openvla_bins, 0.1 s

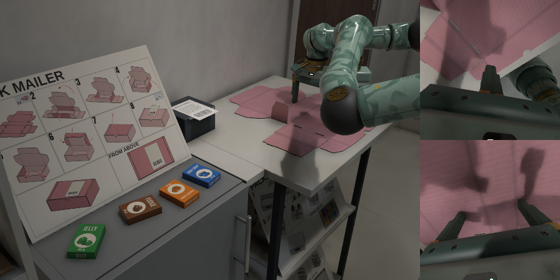R 321 -113 1284, 1 87 49, -74 -33 59, 109. L 346 -74 1080, 1 87 50, 100 2 -7, 0. Base. Camera 542, -1 -87 -49

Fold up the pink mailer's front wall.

128 128 128 128 128 128 254 146 131 133 127 148 139 0 128 128 128
